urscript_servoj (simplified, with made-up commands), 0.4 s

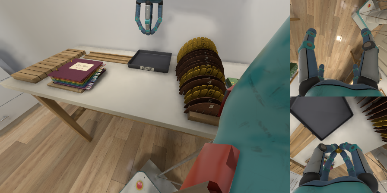R joints 45 69 -34 109 82 -101 -84, 426 -370 158, 1 0 -100, -60 80 0, 13, tips 0 -12 122, 11 0 123, 0 15 123, -15 0 122. L joints 80 105 -58 110 -67 103 -62, 342 467 347, 0 1 -100, 0 -100 -1, 126, tips 0 73 123, 73 0 123, 0 -73 123, -73 0 123. Torso joints 476. Base. Head -45 46. Camera 132 -57 248, 49 -49 -72, -71 -71 0
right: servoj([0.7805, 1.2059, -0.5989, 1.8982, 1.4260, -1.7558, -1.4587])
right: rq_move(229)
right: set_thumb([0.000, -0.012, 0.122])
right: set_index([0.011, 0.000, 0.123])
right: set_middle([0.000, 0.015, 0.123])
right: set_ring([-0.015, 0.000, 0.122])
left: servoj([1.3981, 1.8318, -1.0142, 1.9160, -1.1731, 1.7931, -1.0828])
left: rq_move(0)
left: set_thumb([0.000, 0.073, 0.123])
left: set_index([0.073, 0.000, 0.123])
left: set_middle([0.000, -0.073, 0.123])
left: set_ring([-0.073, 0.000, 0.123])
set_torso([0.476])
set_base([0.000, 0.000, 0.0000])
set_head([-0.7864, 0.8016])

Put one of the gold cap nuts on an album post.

right: servoj([0.7822, 1.2037, -0.6004, 1.8962, 1.4252, -1.7567, -1.4584])
right: rq_move(255)
right: set_thumb([0.000, -0.005, 0.119])
right: set_index([0.002, 0.001, 0.119])
right: set_middle([-0.002, 0.003, 0.117])
right: set_ring([-0.003, 0.001, 0.116])
left: servoj([1.3976, 1.8349, -1.0140, 1.9164, -1.1720, 1.7934, -1.0847])
set_base([0.107, 0.003, 0.1394])
set_head([-0.7842, 0.8009])
